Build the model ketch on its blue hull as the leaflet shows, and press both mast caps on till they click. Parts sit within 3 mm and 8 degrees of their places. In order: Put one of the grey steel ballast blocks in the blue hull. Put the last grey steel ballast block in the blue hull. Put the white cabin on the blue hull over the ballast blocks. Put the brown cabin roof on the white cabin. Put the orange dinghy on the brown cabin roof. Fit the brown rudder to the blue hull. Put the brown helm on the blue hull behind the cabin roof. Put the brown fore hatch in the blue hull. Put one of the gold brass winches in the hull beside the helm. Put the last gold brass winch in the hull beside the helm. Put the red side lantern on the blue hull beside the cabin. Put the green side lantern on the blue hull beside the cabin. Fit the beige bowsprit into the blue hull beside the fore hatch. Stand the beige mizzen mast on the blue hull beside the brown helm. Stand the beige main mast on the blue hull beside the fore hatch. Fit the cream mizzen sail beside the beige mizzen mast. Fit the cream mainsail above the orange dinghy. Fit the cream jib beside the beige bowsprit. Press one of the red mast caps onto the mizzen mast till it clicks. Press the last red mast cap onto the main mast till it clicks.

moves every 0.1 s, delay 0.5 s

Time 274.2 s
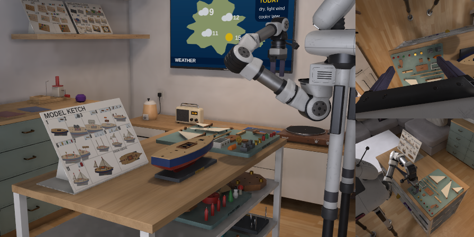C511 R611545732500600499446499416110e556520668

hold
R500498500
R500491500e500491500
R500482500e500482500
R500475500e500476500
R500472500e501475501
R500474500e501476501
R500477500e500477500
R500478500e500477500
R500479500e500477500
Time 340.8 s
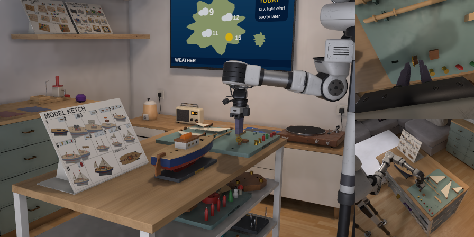C511 R570612733500600499554501584023e551532647

hold
hold
R500499500500500500477
hold
hold
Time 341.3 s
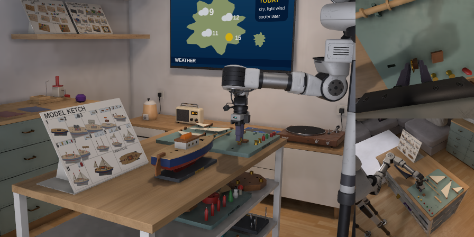C511 R571619733500600500554500584023e550536648

hold
hold
hold
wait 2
R500492500
R499482499
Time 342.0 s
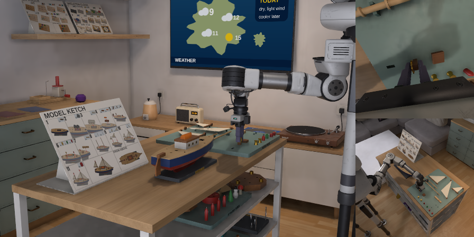C511 R571620733500600500554500584019e550537648

R497471496
R493466491
R484469478
R475477466
R469482459
R468483457
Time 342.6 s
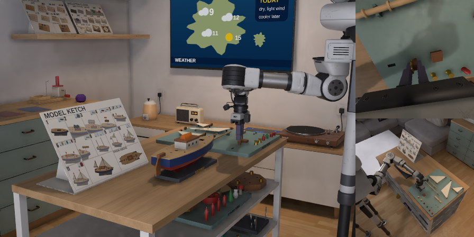C511 R571617733500600500554500584014e551535647

R468484457
R468484457
R468484458
R468484458e516498466
R469484458
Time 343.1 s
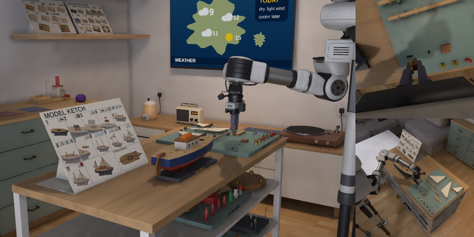C511 R561603720500600500554500584014e553527632

R469484457
R468483457
R469483458
R469484458
R469485458
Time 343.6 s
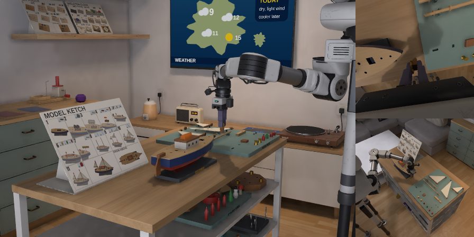C511 R545594699500600500554500584014e561524610

R468485457
R468486457
R468488457
R468491457499500500500
R468495457
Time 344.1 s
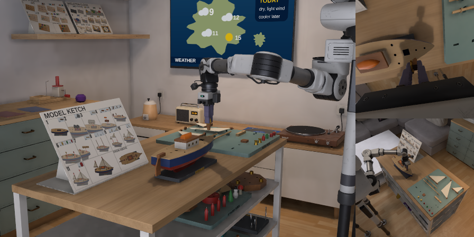C511 R528586677500600500554500584014e570522597

R468501457
R470513459
R473525465
R481532475
R489532485
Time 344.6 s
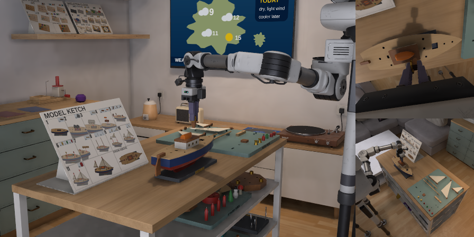C511 R512579655500600500554500584014e575522591

R495523494
R498513498
R500505500
hold
hold
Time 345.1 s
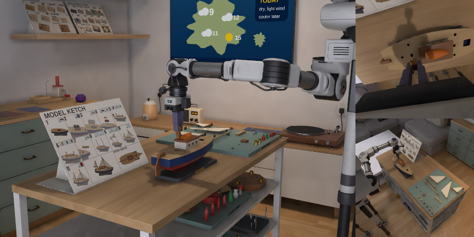C511 R497587636501600500554500584014e575528590

hold
R500502501500499499500
R501504501
R501506501
R500506500
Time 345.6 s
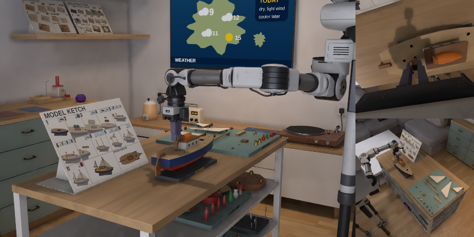C511 R496594634500600500554500584014e574531589

R500506500
R500506500
R500504500
R500502500500500499500
hold
hold
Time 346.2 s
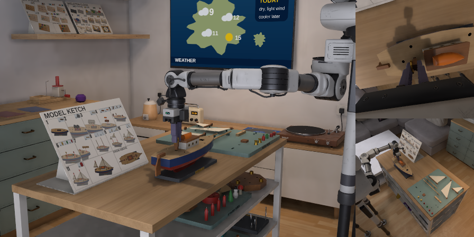C511 R496596635501600500554500584014e574532589

R500503500
R500507500
hold
hold
hold
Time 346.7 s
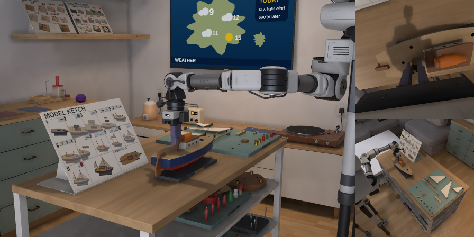C511 R496598635502600499554500584014e573533590

R500500500500500500510
R500500500500500500509
hold
hold
hold
hold
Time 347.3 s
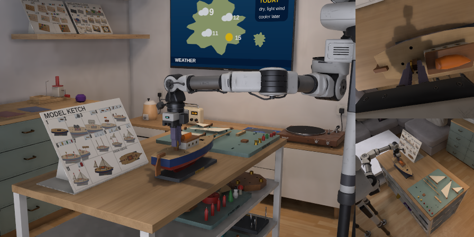C511 R496599635502600499554500584014e573534590

R500498500
R500489501
R501477502500500500517
R506469508
R512468516
R522480529
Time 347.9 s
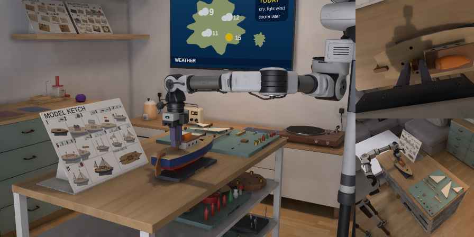C511 R496599635502600499554500584023e573534590

R529493541
R534502547500500500500e499498502
R535503548e496499505
R535504548e493499508
R534505548
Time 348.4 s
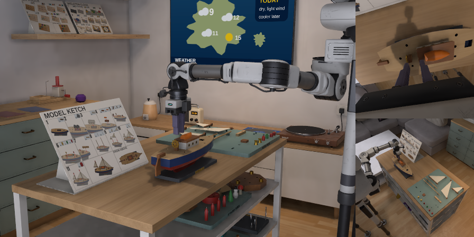C511 R500587639501600499554500584034e574528590

R534507548
R534509547
R535510548
R535511548
R534513547
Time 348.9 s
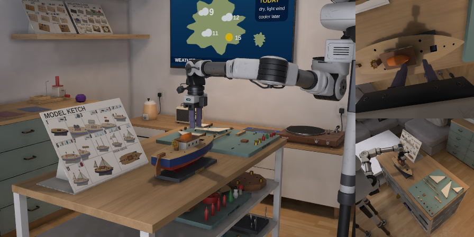C511 R517588663501600499554500584040e573525592

R533514546
R534515546
R534516547
R534517547e482510539
R533518546
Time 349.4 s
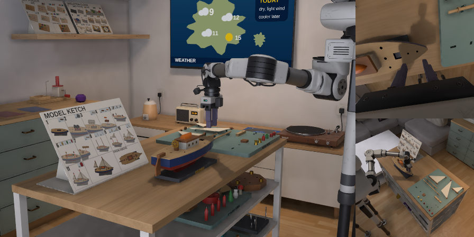C511 R534592685501600499554500584040e566524602

R533518545
R533517546501500501500
R534517546
R534517546
R533518545
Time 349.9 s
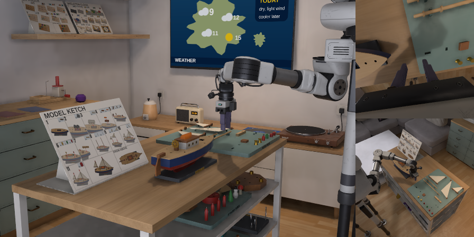C511 R553601711501600499554500584040e557527620

R532518543
R524520532
R514520519
R505513508
hold
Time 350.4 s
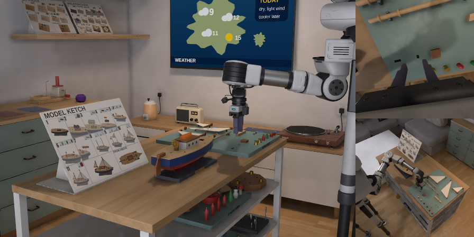C511 R569609732500600499553500584040e551532645

R500500500
hold
R500501500
R499506500
R499512500
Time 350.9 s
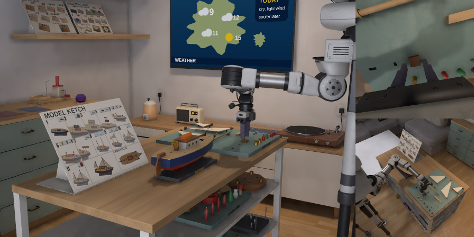C511 R579618746500600499554500584040e551537663

R499514500
R500512500
hold
R500502499
hold
R500501500500501500460
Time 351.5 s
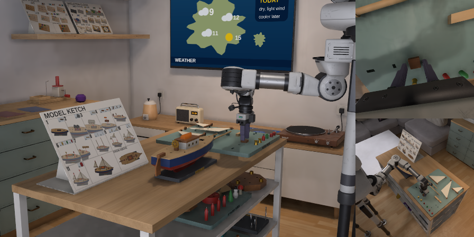C511 R579622746501600500554500584040e551539663

hold
hold
hold
hold
hold
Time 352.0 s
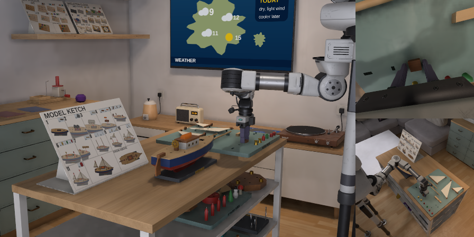C511 R579624745501600500554500584040e551540663

hold
hold
R500491500
R500482499
R497470495e499489489
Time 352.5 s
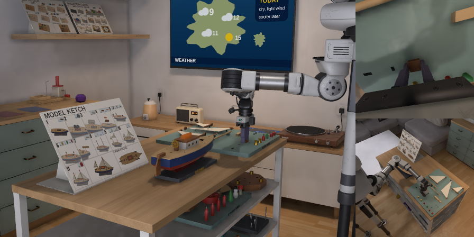C511 R579624746501600500554500584029e551540663

R491464489e499483481
R480469476e499482468
R471479464e500485457
R465485457e501492448
R465486456e504492448
R465486455
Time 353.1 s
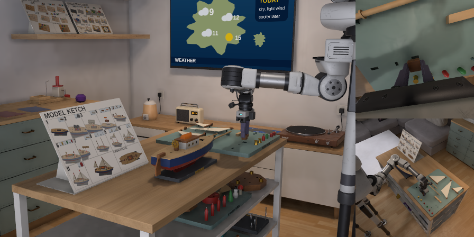C511 R578615744500600500554500584029e551537661

R465486456
R464485456
R465486456
R465487455
R465487455
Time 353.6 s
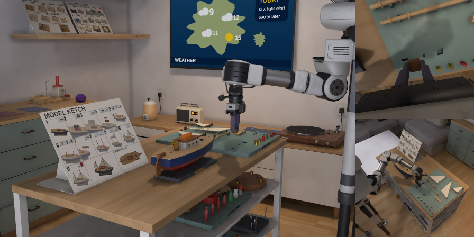C511 R563605725501600500554499584029e552531639

R465487455
R465488456500499500500
R464490456
R465494457
R473504465
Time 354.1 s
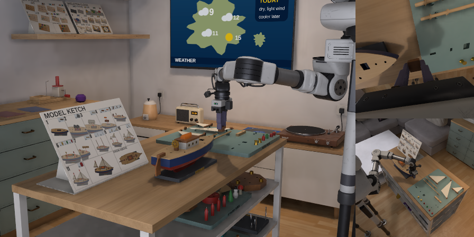C511 R544598703501600500554499584029e558527616

R482513476
R490514488
R496510496
hold
hold
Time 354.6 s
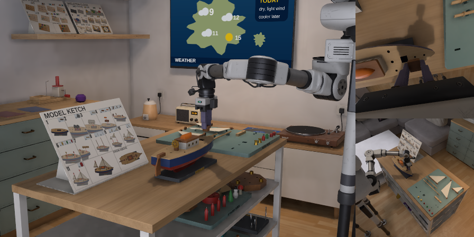C511 R528593683501600500554499584029e566525601

hold
R500503500
R500507499499500501500
R500509499
R500508500
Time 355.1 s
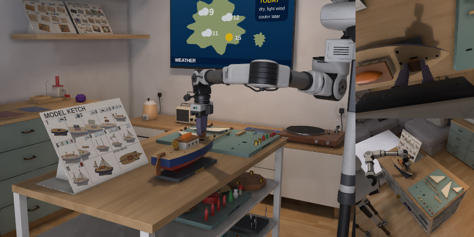C511 R523598676501600500554499584029e567528598

R500509500e499509499
R500510500
R500508500
hold
hold
R500501500500500500511
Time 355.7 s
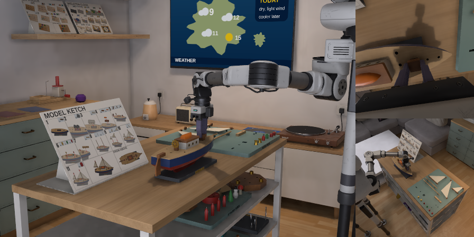C511 R523601676500600499554501584029e567529598

hold
hold
hold
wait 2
R500498500
R500488500
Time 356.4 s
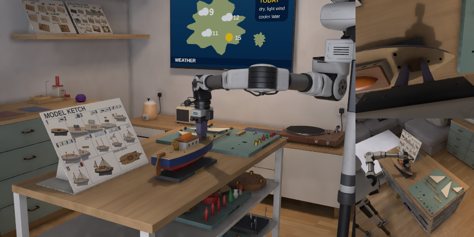C511 R523604676500600499554500584029e567532598

R502478502500500500486
R512480510
R523489520
R532500530
R537507535
R541511537
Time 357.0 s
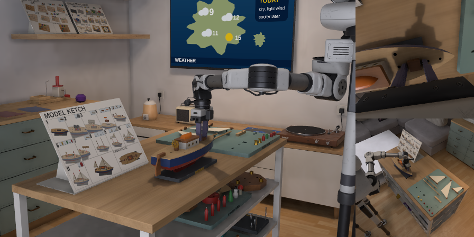C511 R523603676500600499554500584040e567531598

R541512536
R541512536
R541511536
R541511537
R541511537501500499500
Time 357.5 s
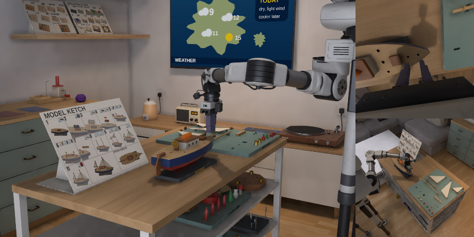C511 R535598687500600499554501584026e565527603

R541511537
R541511536e487511541
R541511536
R541512536
R541511536
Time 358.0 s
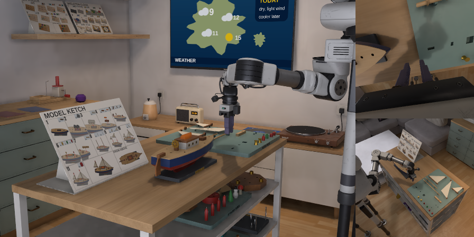C511 R556604705500600499554501584026e558528617

R538511534
R528514525
R516518514
R506513506
hold
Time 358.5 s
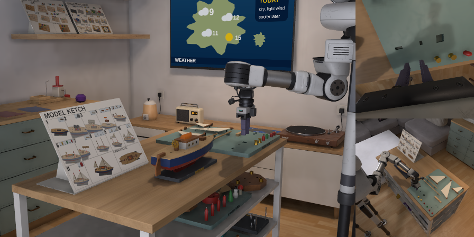C511 R578610723501600499554500584026e551532639

hold
R500499500
R500501500
R500508500
R501515499
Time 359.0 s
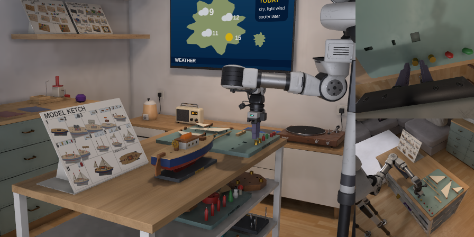C511 R590617734501600499554500584026e551537656

R501517500
R500515500
R499508500
R500503499
hold
R500500500500501500474
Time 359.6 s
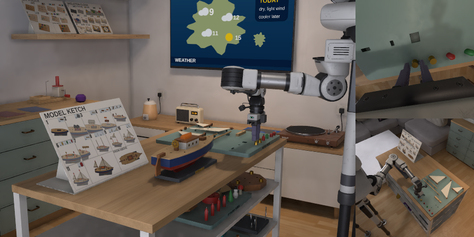C511 R590620734501600500554500584026e551538656

hold
R500500500500500500500
hold
hold
hold
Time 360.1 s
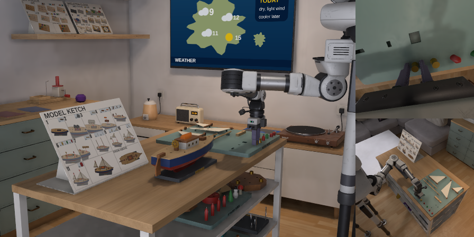C511 R590624734501600500554500584026e550540657

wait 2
R500492500
R500482500
R497470497
R491464492
R479468481
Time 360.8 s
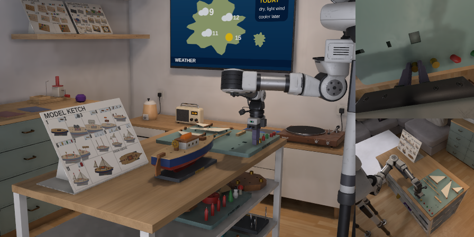C511 R590624734501600500554500584016e550540657

R468476470
R461482464
R460483463
R461483463e511493451
R461483463e513494454
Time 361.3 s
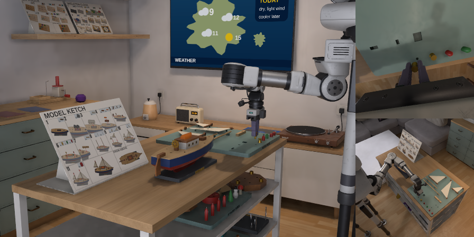C511 R588611732500600500554500584016e551534653

R461483464e514495458
R460483464e515495462
R461483463
R461483463
R461482463
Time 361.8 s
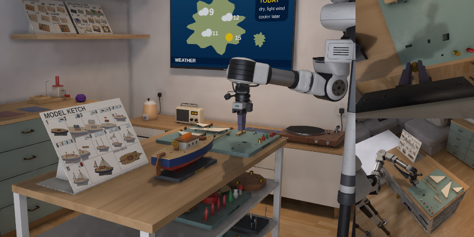C511 R570603716501600500554500584016e554528628

R461483464
R461484464
R461485463
R461486463
R460487463
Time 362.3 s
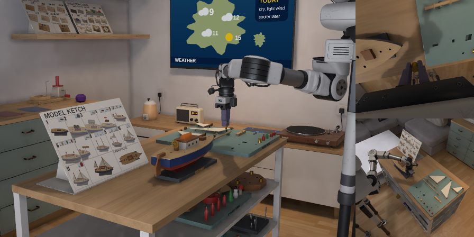C511 R548593695501600500554499584016e562526608

R460489463
R460492462
R460497462
R459502462
R460508463
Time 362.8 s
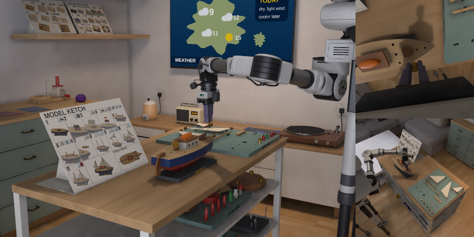C511 R528585677501600500554499584016e569524598

R461513463
R462517464
R463521466
R471525475
R482526484
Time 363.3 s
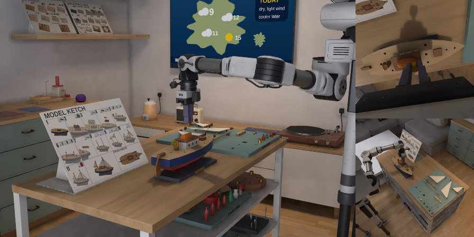C511 R506583658501600500554499584016e571525595

R491520493
R497512498
R500505500500499500500
hold
hold
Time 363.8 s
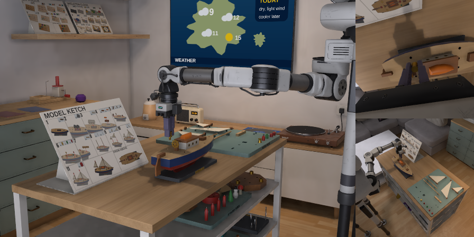C511 R490592642501600500554499584016e568532597

hold
R499503500500501500500
R499506500
R499508500
R500508500
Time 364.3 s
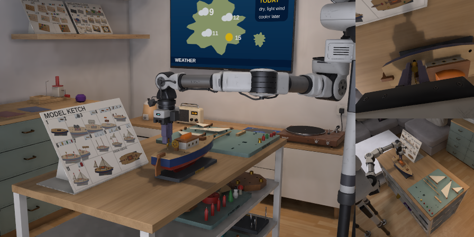C511 R487598640501600500553500585016e567535598

R500510500
R500511500
R500508500
hold
hold
R500500500500500500510
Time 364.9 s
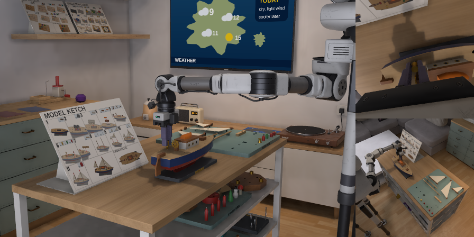C511 R487600640501600500554500584016e566537598

hold
hold
hold
R500494500
R500483500
R505471505
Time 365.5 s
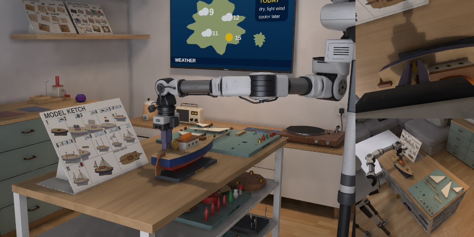C511 R487603640500600500554500584016e566538598

R514465513
R524465523
R532471531e507485494
R538480536
R541491539
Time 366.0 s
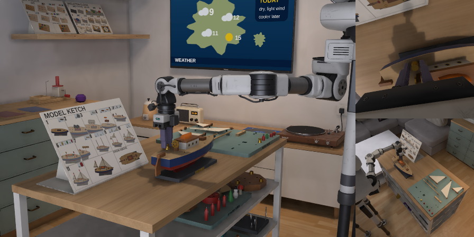C511 R487601640500600500554500584026e567537598

R542500541
R542506541
R542510540
R542511540
R541513540
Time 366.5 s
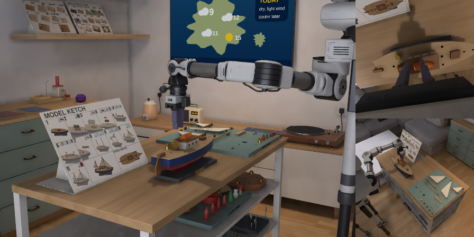C511 R500585652500600500554500584026e570528595

R541513540
R541514540
R541514540
R542514540e485505523
R542514540e483507529
